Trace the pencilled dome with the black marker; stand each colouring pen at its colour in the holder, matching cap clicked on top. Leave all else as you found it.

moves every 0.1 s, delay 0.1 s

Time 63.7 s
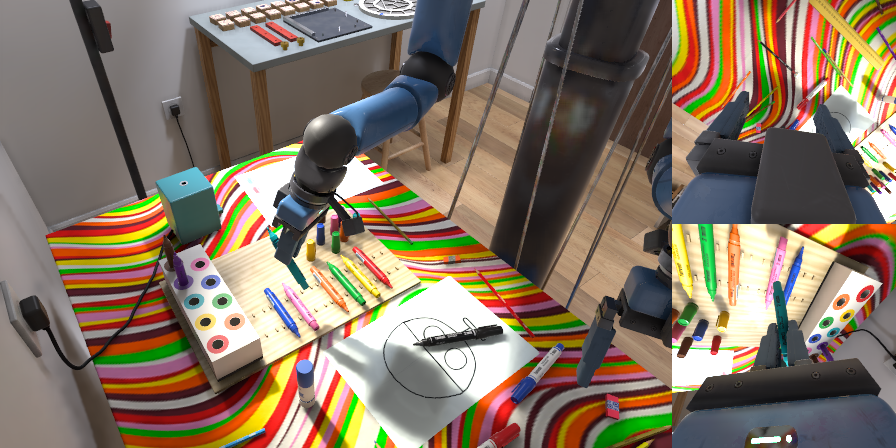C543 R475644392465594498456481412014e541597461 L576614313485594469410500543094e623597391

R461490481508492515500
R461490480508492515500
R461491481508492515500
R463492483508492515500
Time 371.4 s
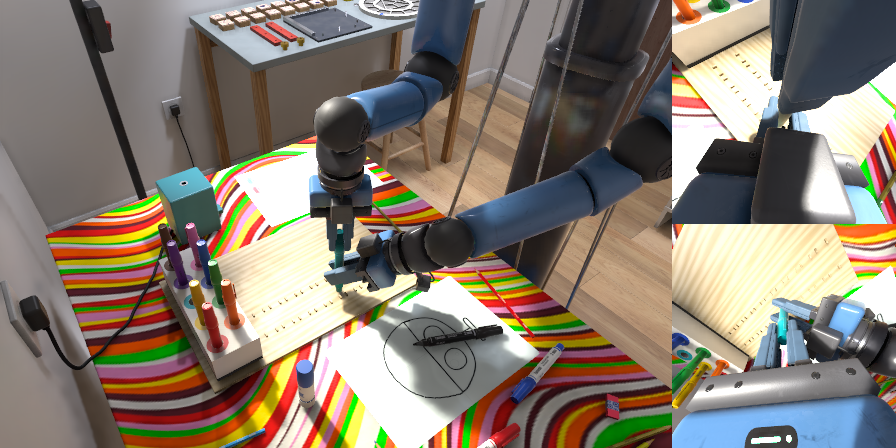C543 R500642398500600500600500505014e543597464 L496661400421557524530501595019e614596402

R501491500506500499500
R501492499507500503500
R502493499507501506500
R502494500501500508500 L502507500500500498500
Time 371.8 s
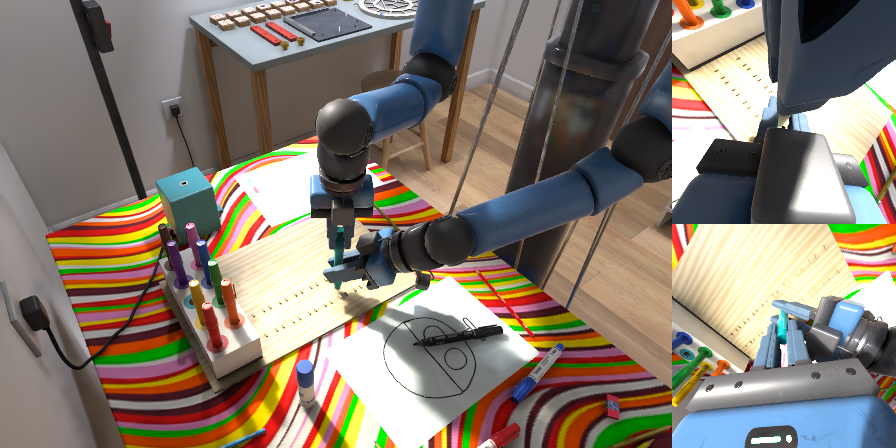C543 R500641398497600507600503505014e542597461 L496660400421556524530501595019e614597402

R501494502495500507500
R500494503491500504500
R499494502489500501500
R499494501489500496500
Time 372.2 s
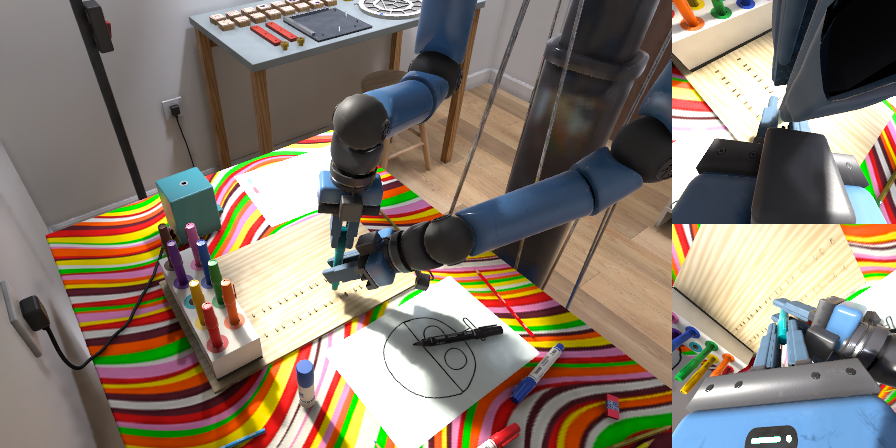C543 R501641398489599501599510504014e545598466 L496660399421557524530502595019e614596402

R498494501492499492500
R498494501496499490500
R499495500500500489500
R500494499504500489500
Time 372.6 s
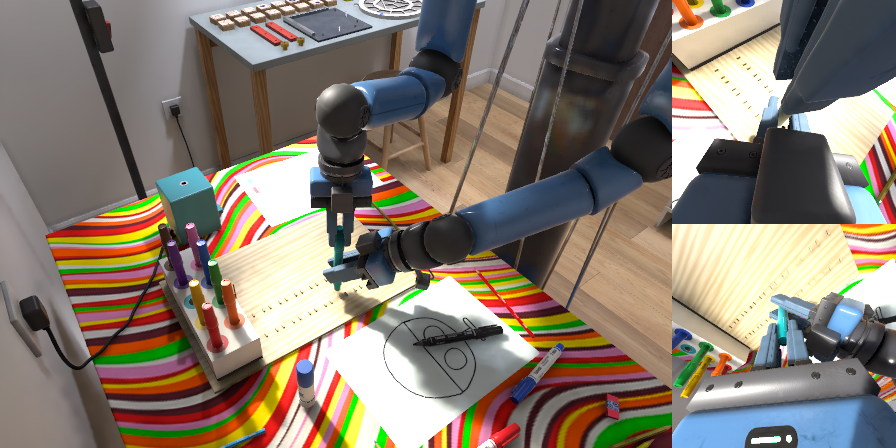C543 R500641398499599489600502504014e545598469 L496660400421557524530502595019e614596402

R500494499508499490500
R501494499511499494500
R502495499512499498500
R503495499511499502500 L501506500
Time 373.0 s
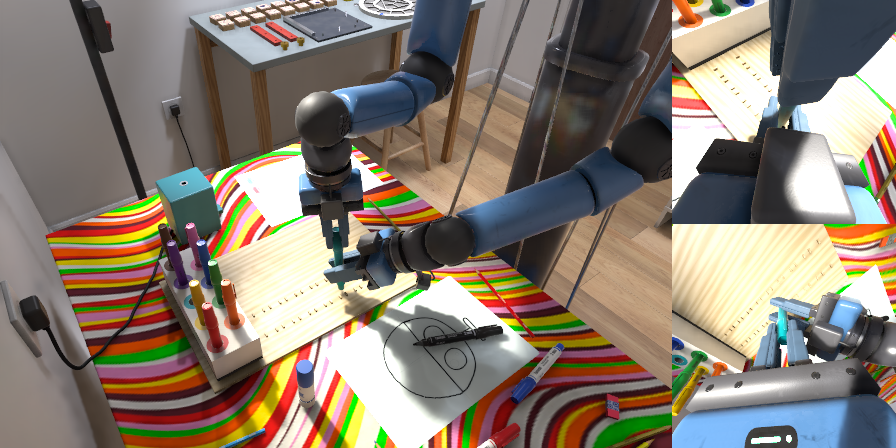C543 R499640398509600500600491504014e540597462 L496660400421557525530500595019e614597402

R503495500509500506500
R503495500506500509500
R503495501502499510500
R502495502497499509500
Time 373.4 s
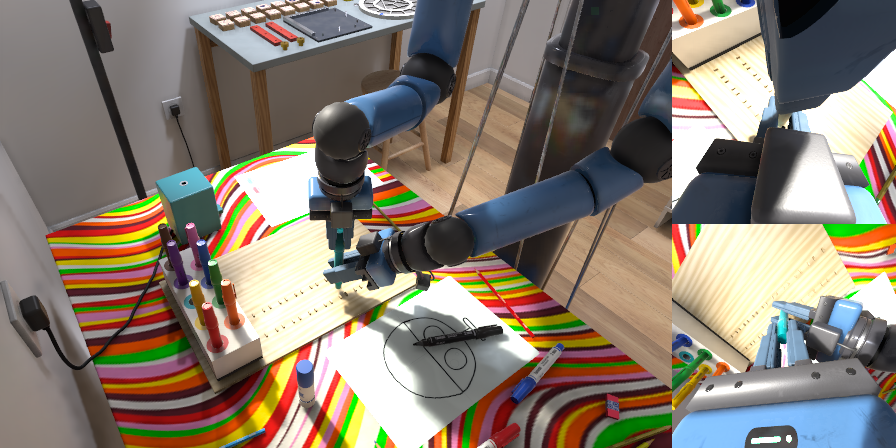C543 R500640397498599510600502504014e540596459 L496660400421557525530501595019e614597402

R501495502493500507500
R500495502490500504500
R499495501488500501500
R499496501489500497500
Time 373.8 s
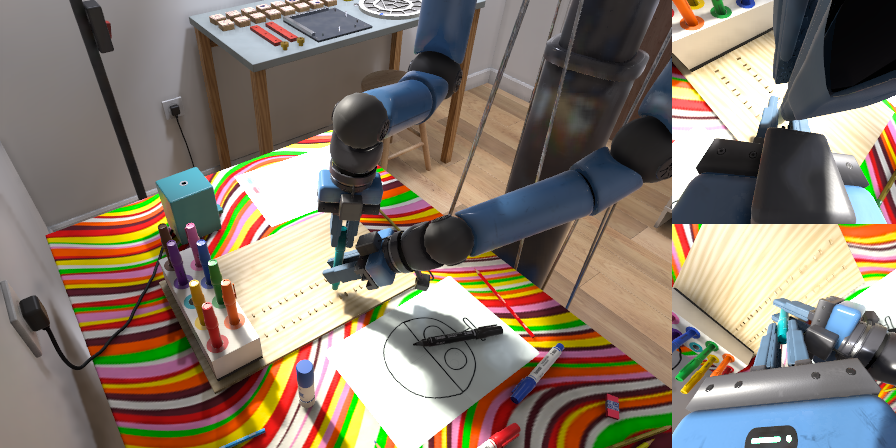C543 R501640398490599499599510504014e545598466 L496660400421557524530502595019e614596402

R498496501492499493500
R498496500496499490500
R498496500500499489500
R499496499504499489500
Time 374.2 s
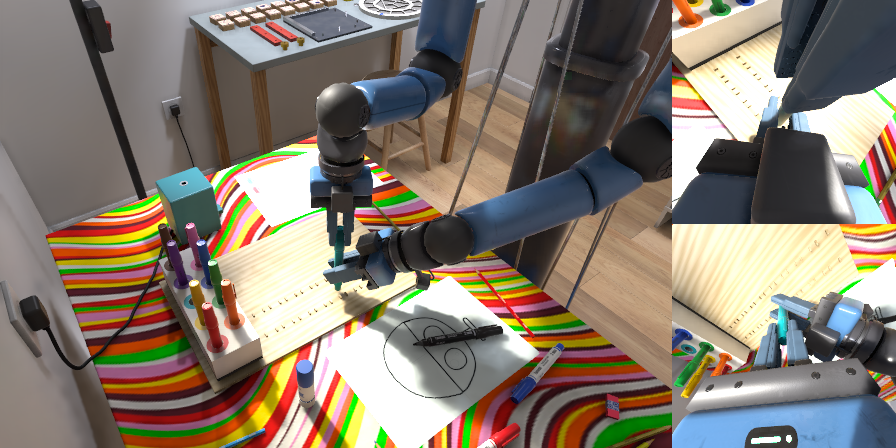C543 R500640398501599489600500504014e545598469 L496661400422557524530501595019e614596402

R500496499508499491500
R502496499511499494500
R502496499512500498500
R503496500511500503500
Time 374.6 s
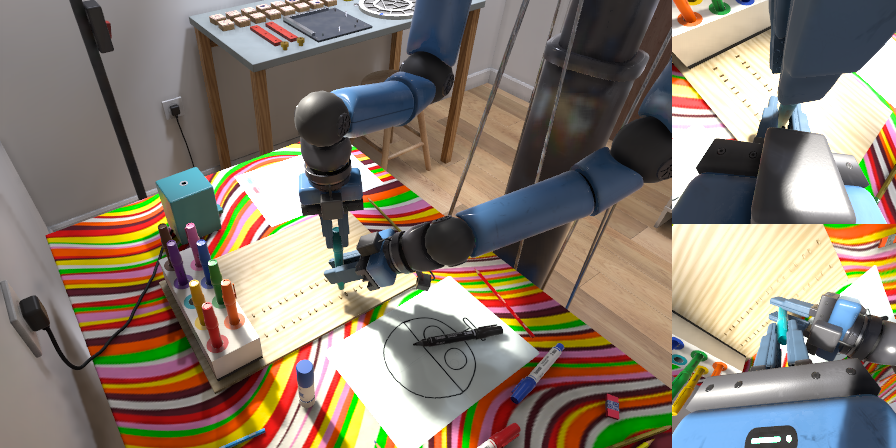C543 R499640398509600500599491504014e540597462 L496661400421557525530500595019e614597402

R503496500509499506500
R503496500506499508500
R503496501501500509500
R502497502495500503500
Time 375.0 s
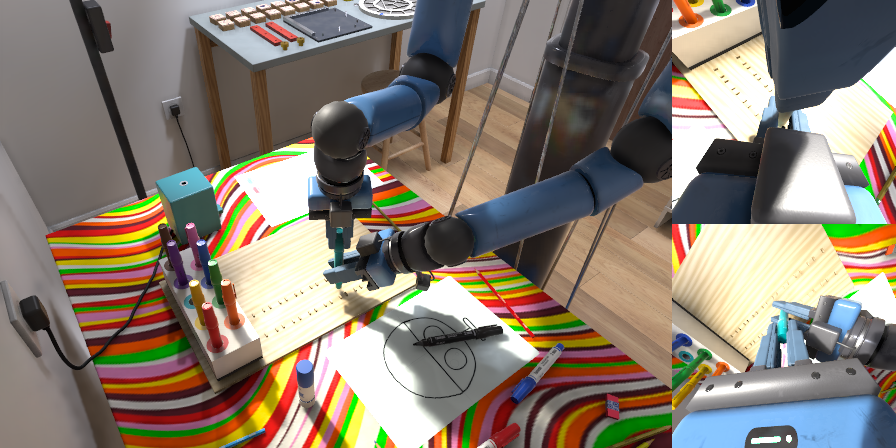C543 R500640397498599510600501504014e540596459 L496660400421557524530501595019e614596402

R500497502490500497500
R499496501492500496500
hold
R501497499
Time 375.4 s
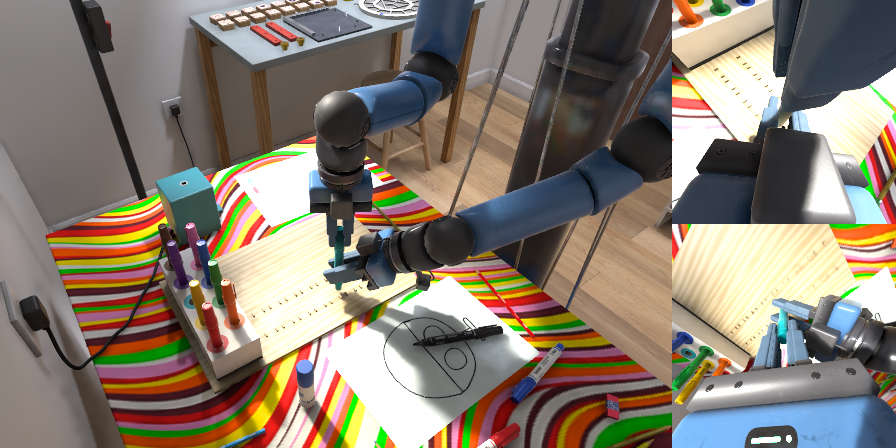C543 R500640398500600500600500504014e542597464 L496660400421557524530501595019e614596402

hold
hold
R501501500
R501506500499500499508
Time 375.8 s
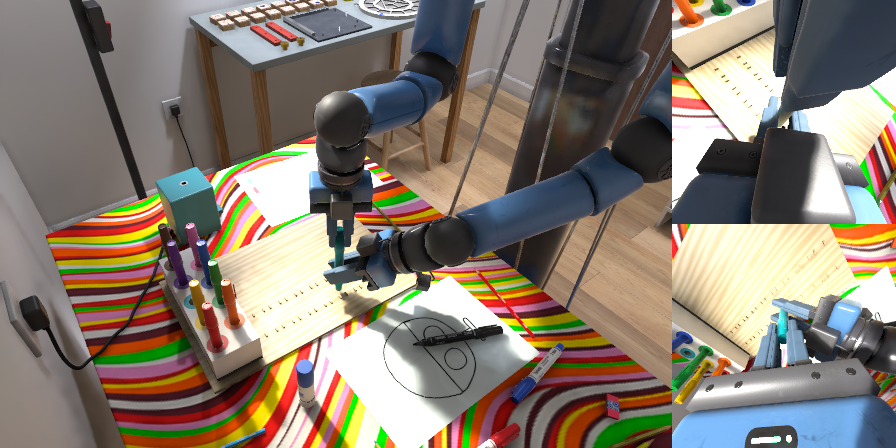C543 R500640398500600500600500504014e542597464 L496661399421557524530501595019e614597402

R500507500
R500508500
R500510500
R501512500500500501490
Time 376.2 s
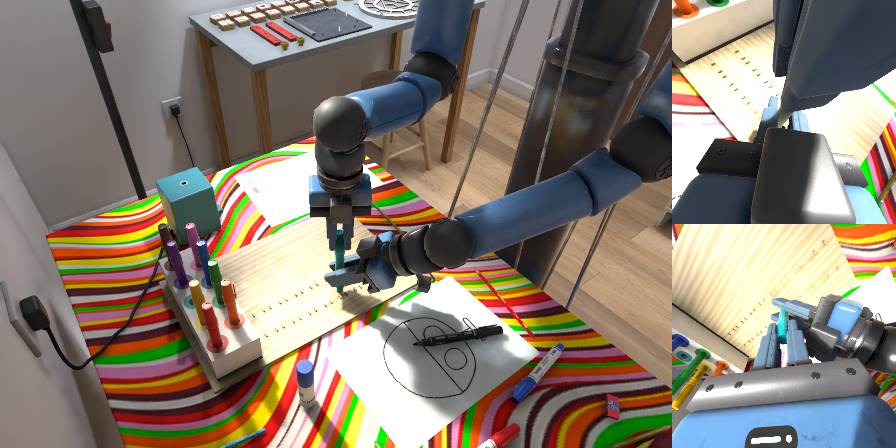C543 R500642398501600500600499504015e543597464 L496663400422558525530500595019e613596402

R501511501
R501512502
R500515502500500500500
R500518502
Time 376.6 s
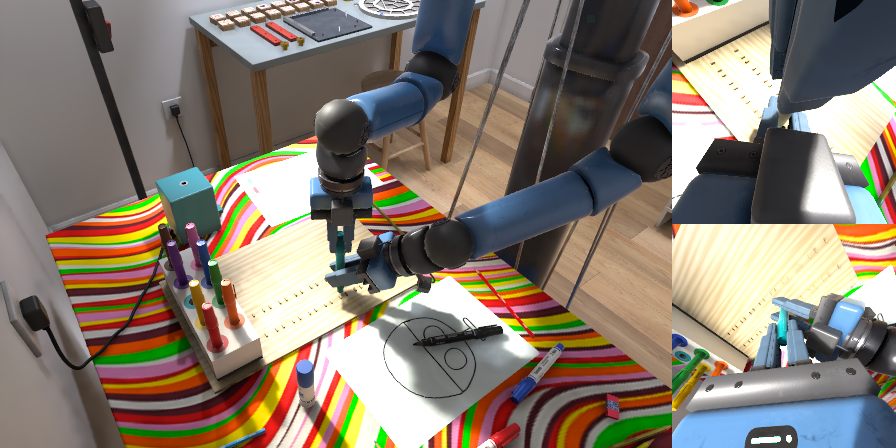C543 R500643398500600500600500504014e543597464 L497663400422558524530500595019e613596402

R500521502
R500523503500501500500
R500524503500508500500
R500524503501515500500
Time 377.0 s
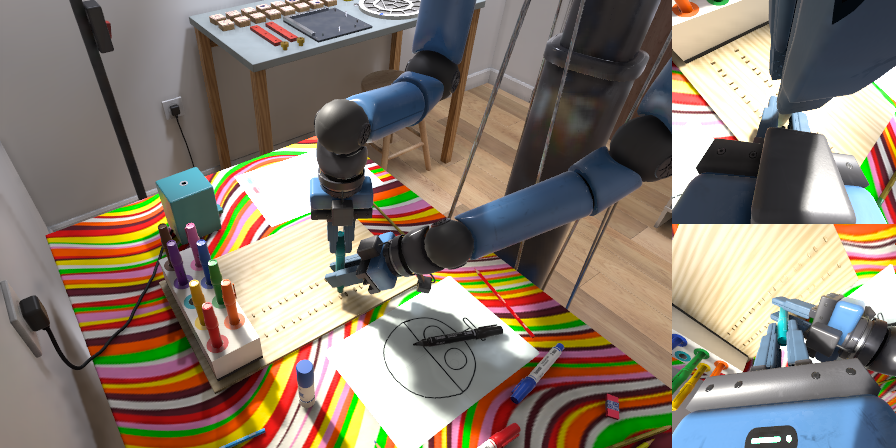C543 R500643397500600499600500502014e543597464 L497663400422558524530500595019e613596402

R498501499500499500500 L498501499500500500500
hold
R499502500500497499500
hold
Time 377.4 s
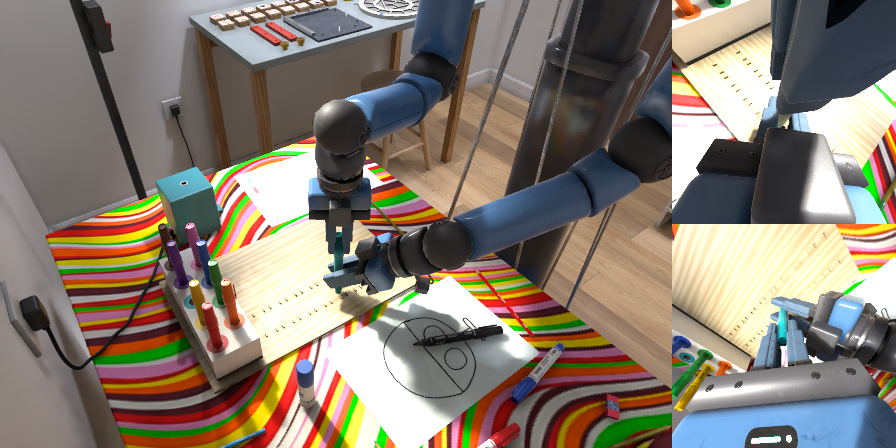C543 R500643397500600499600500500014e543598464 L496663399422558524530500595019e613596402

hold
R502507503501498500500
R502510504502496500500 L501502501501500499521
R502507504502496500500
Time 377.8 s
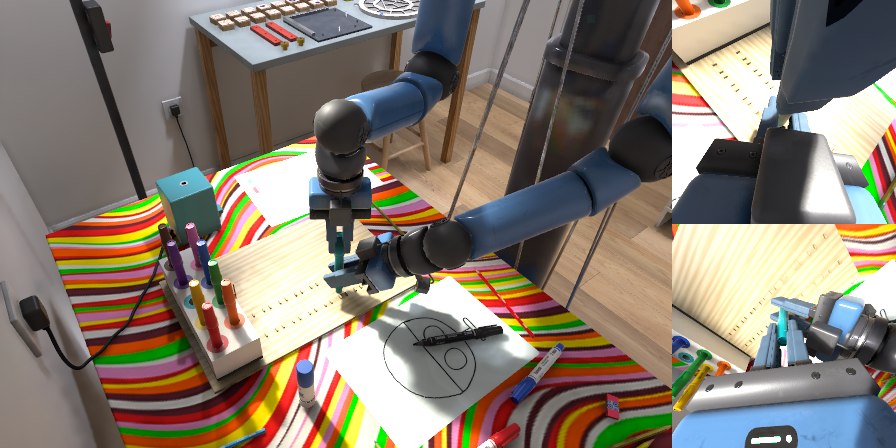C543 R500643397500600499600500502014e543597464 L496663399422558524529500596019e613596402

R501502504
R501501503
hold
hold
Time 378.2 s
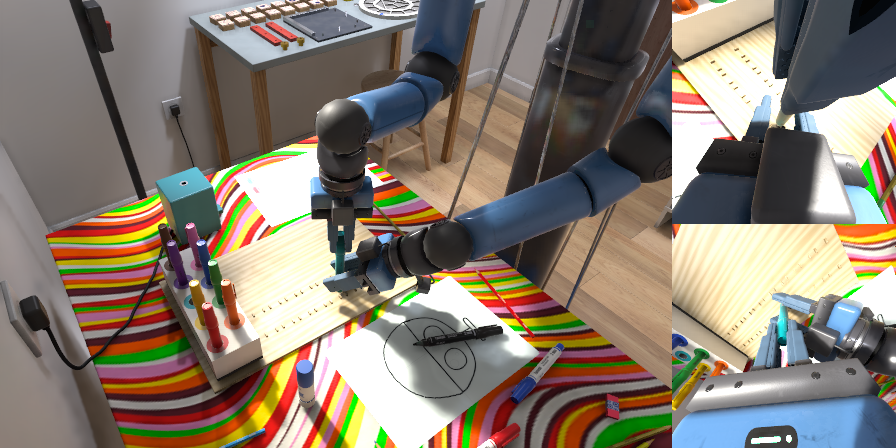C543 R500643398499600500600501504014e543598465 L496664399422558524529499596036e613596402

L502498499
L508493498
R500501501 L516488495
L525482492
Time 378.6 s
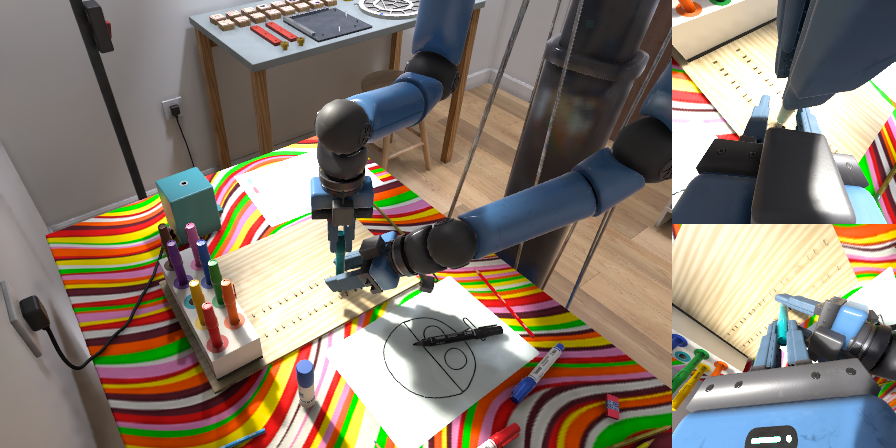C543 R500643398500600500600500504014e543598464 L499661399423558524530499595040e615597402

L529479492
L520486495
L507495498
hold
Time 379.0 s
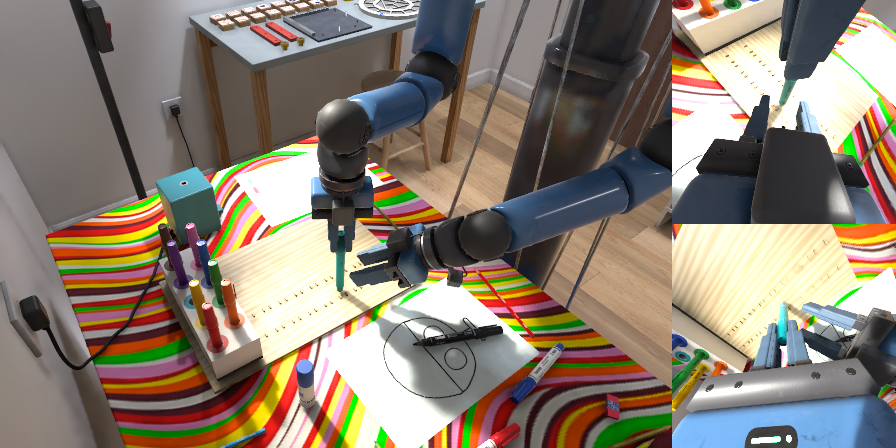C543 R501643398500600500600500504014e543597464 L508655396422558524530499596040e627598404

hold
hold
hold
R497497499 L508495494
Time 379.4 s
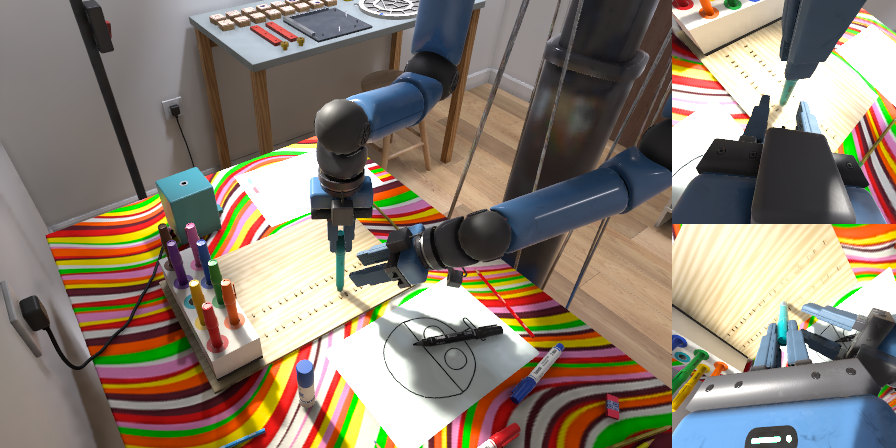C543 R500643398500600500600500504014e543597464 L508655396422558524530499596040e627598405

R492492497 L517490486499499500500
R482486495 L527486477499499499500
R472483495 L535482471500499499500
R464482495 L538480469500498499500
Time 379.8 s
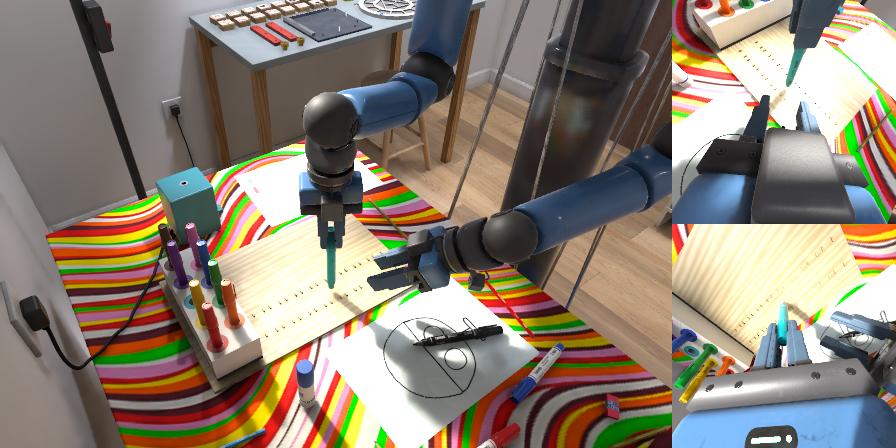C543 R495639397500600500600500504014e541597462 L517650388423559523529500596040e632599406

R459483495 L539480468500498498500
R457484495 L538480468500498498500
R458484496 L538479468499498499500
R458484496 L538479468499498499500
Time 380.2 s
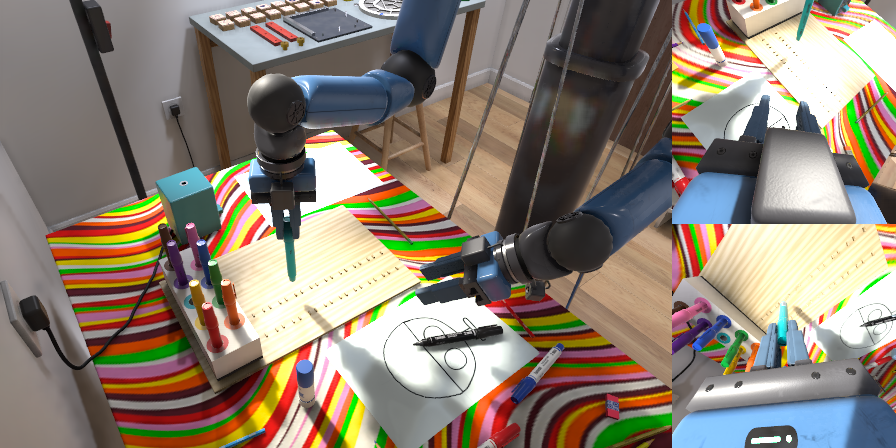C543 R477632395500600501600500504014e530593453 L534641374423561521526499597040e640598412

R458484495 L539480468500498499500
R462487493 L539480468500498499500
R466490490 L538480468500498498500
R469494486 L538479467500498498500
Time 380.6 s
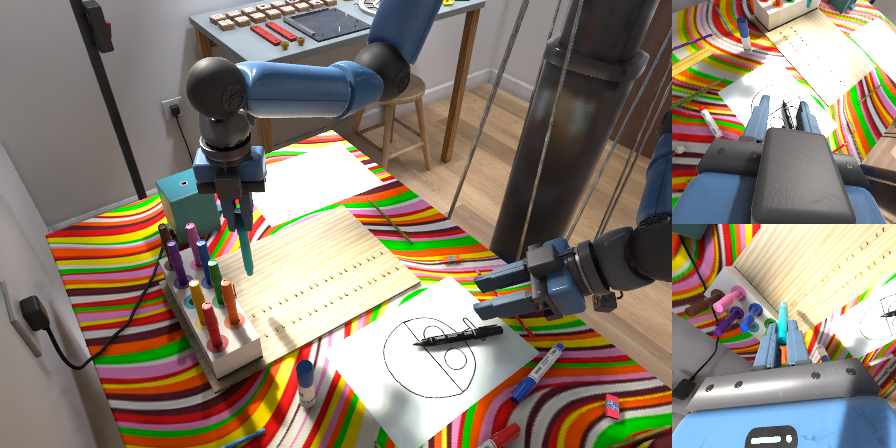C543 R459626392500600501600500504014e518587445 L551632360424562518523500597040e640598416

R473497483 L538479467499498499500
R476499484 L539480468499498499500
R478499485 L539480467500498498500
R480500487 L539479467500498498500
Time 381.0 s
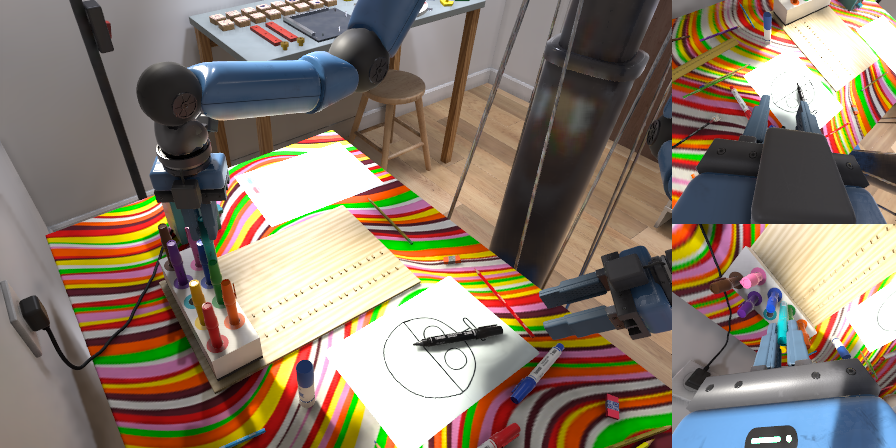C543 R447625385500600501600500505014e507578438 L568622345424563515520500598040e635598413

R482501488 L537480469
R486501491 L530484475500499499500
R490501494 L521488482500499499500
R495500497 L511494490
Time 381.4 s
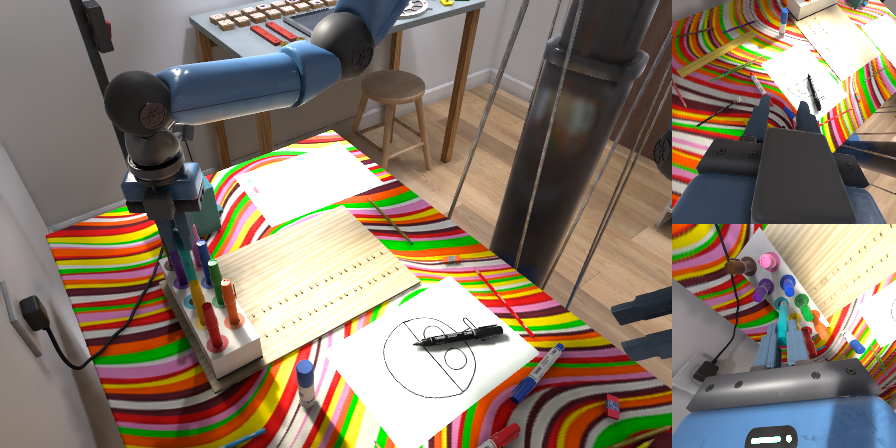C543 R440625381500600501600500504014e501571433 L582615333425565514518500598040e632598403

R499499499 L504498497
hold
hold
R500502499
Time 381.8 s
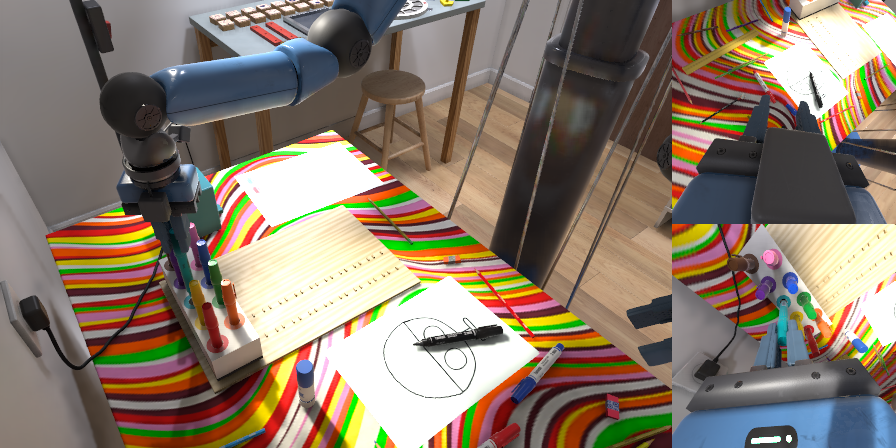C543 R439625380500600501600500504014e500569432 L584614332425565514518500598040e632598400

R500504498
R500507498
R500509499
R500512500
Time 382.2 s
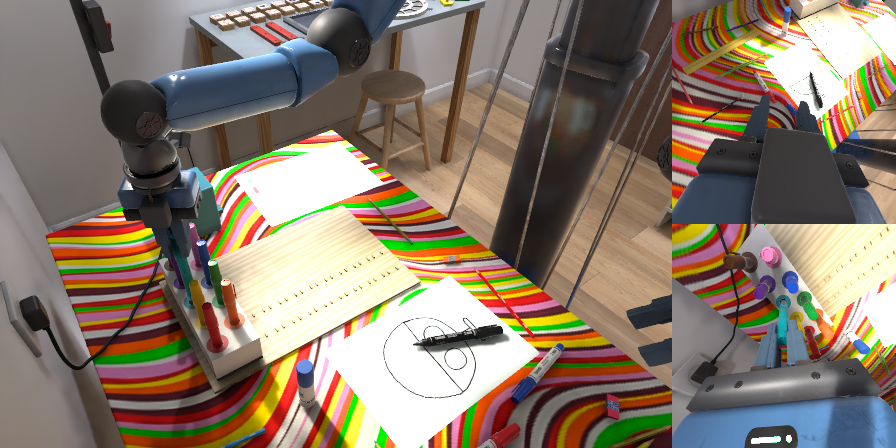C543 R439628379500600501600500505014e499569432 L584614332425565514518500598040e632598400

R500515500
R500518500
R500520500
R500518500
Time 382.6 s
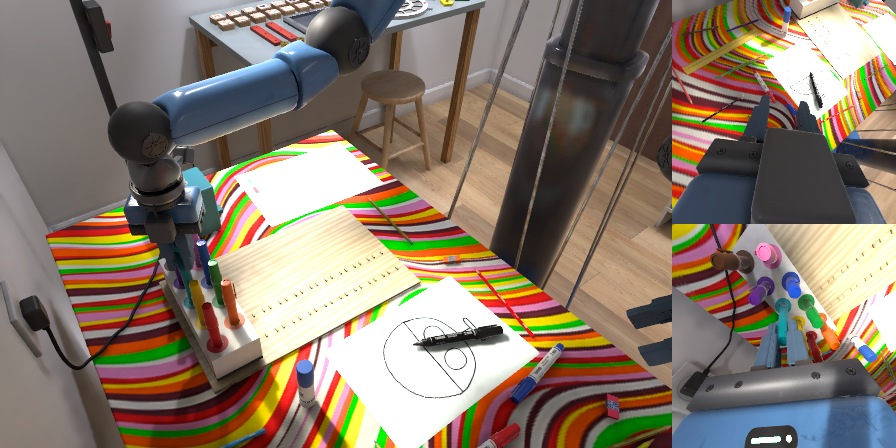C543 R439635380500600501600500504014e499568431 L584614332425565514518500598040e632598400

R500514500500500500512
R500509500
R500505500
R500502500
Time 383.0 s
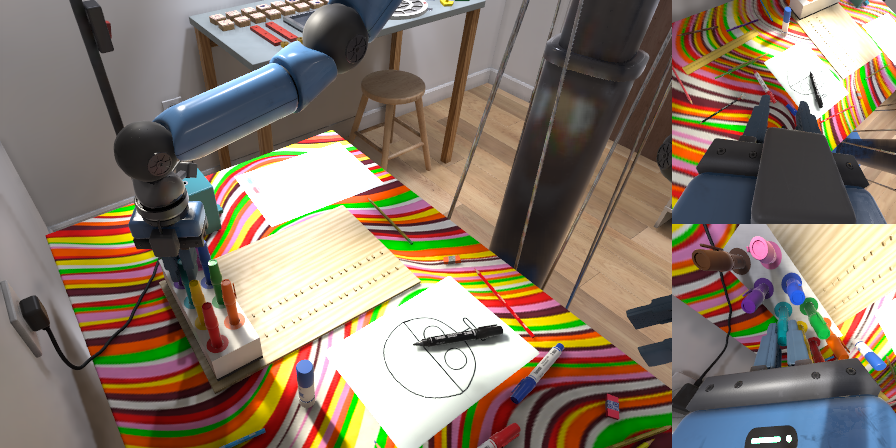C543 R439641379500600501600500505014e498567431 L584614332425565514518500598040e632598400

hold
hold
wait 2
R500492500
R501482501499500500500
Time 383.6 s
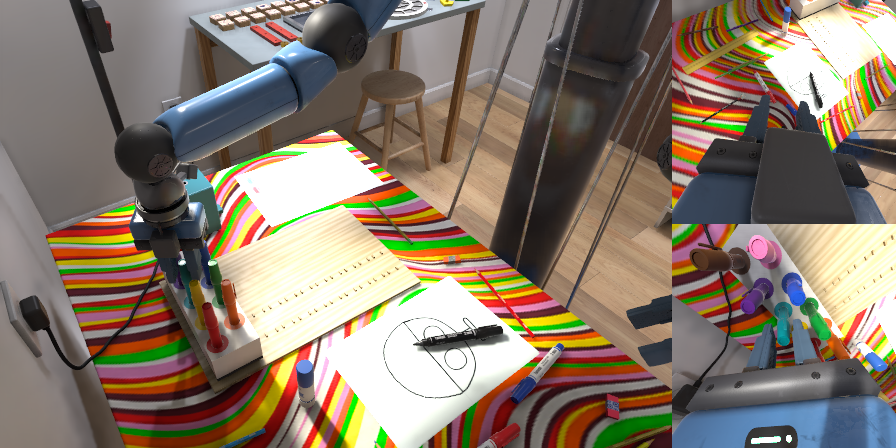C543 R439641379500600501600500505026e498567431 L584614332425565514518500598040e632598400

R506473504497502500500
R512468509495504500500
R519471516493505500500
R526476521491505500500
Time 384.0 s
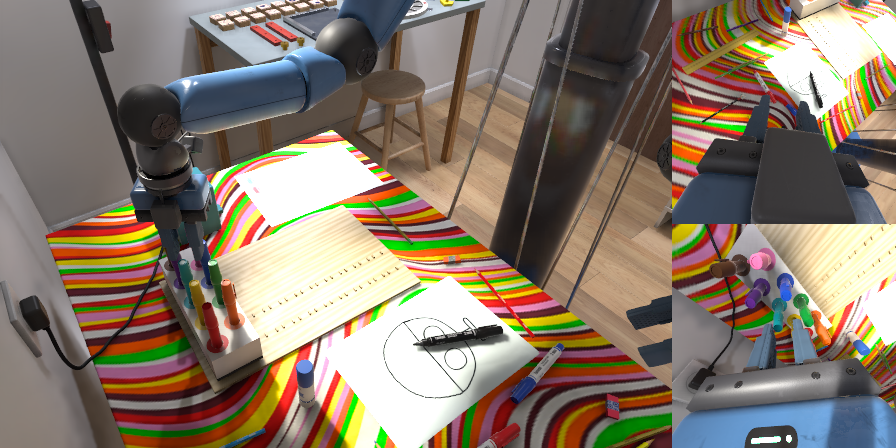C543 R441630381500600496600500502026e503573435 L584614332425565514518500598040e632598400

R531481525490506500500
R535485529489507500500
R538486530488507500500
R538485530489507500500
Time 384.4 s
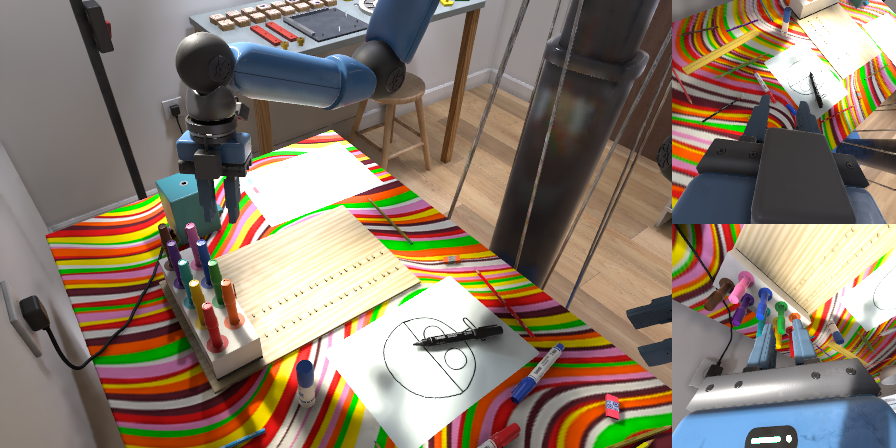C543 R455621392497598481600501492026e516588450 L584614332425565514518500598040e632598400

R532485526491506500500
R524488519493505500500
R514494511495503500500
R505498504
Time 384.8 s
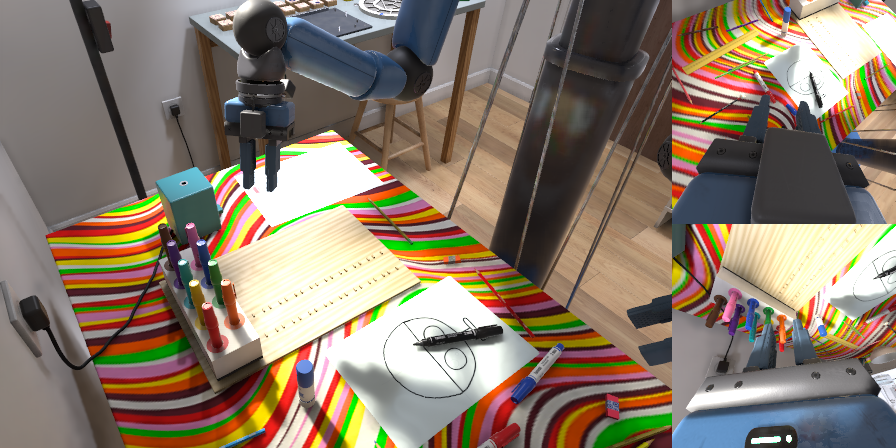C543 R469615403494594468599501483026e531595462 L584614332425565514518500598040e632598400

hold
hold
hold
hold
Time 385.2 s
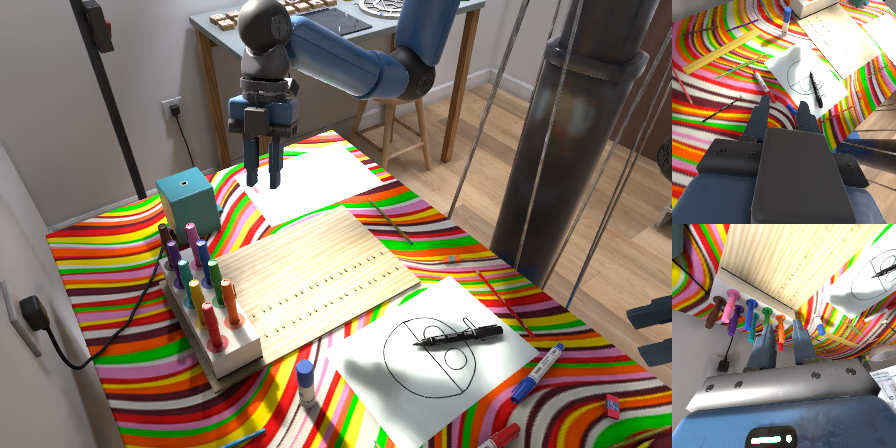C543 R470615403494594466598500482026e532596464 L584614332425565514518500598040e632598400

hold
hold
hold
hold
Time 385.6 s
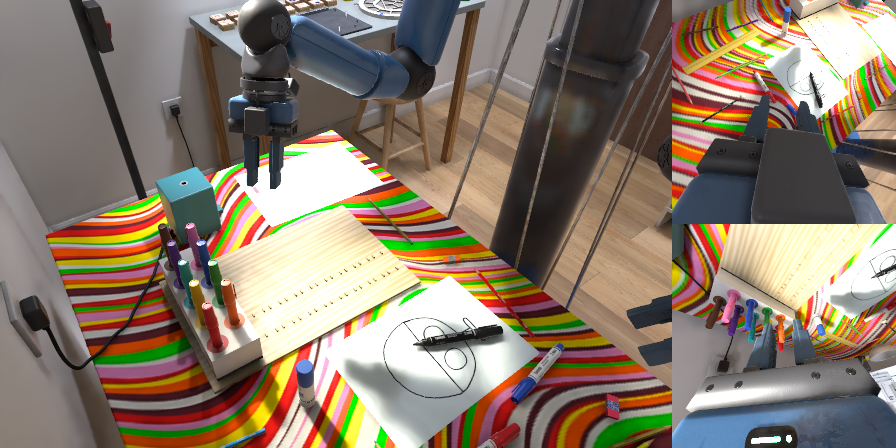C543 R470614404494594466598500482026e532596464 L584614332425565514518500598040e632598400

hold
hold
hold
hold
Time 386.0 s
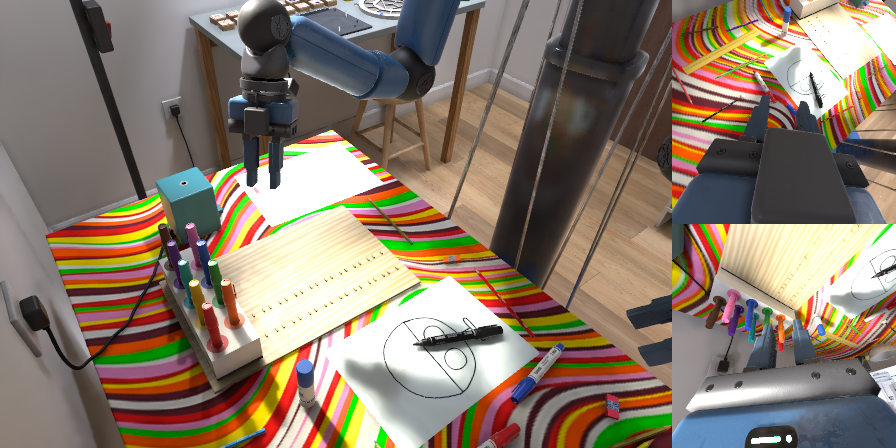C543 R470614404494594466598500482026e532596464 L584614332425565514518500598040e632598400

hold
hold
hold
hold
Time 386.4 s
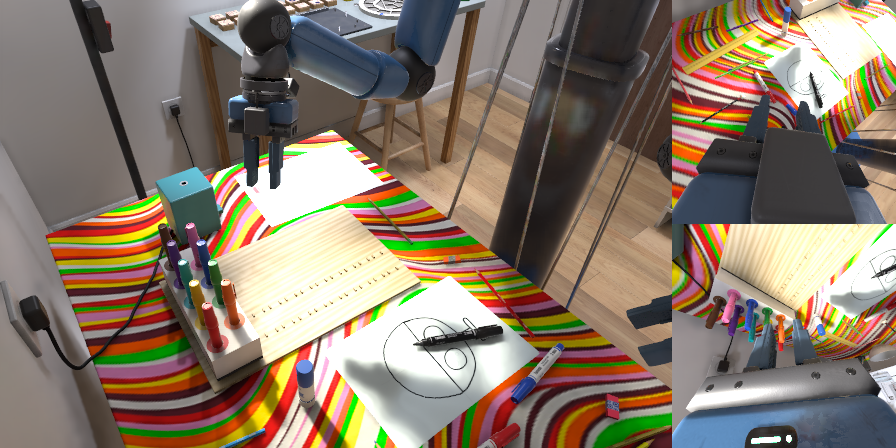C543 R470614404494594466598500482026e532596464 L584614332425565514518500598040e632598400

done
